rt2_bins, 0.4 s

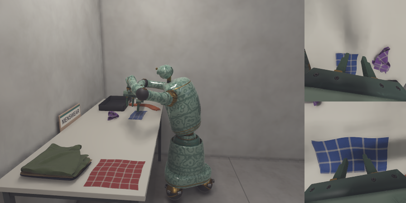R 462 42 827, 10 2 -99, 19 -98 0, 45. L 483 244 930, 8 -1 -100, 99 -9 8, 38. Base. Camera -15 2018 1436, 16 -95 -25, -99 -17 0

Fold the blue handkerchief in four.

0 123 137 111 129 122 103 151 128 128 128 128 128 128 167 128 128 128
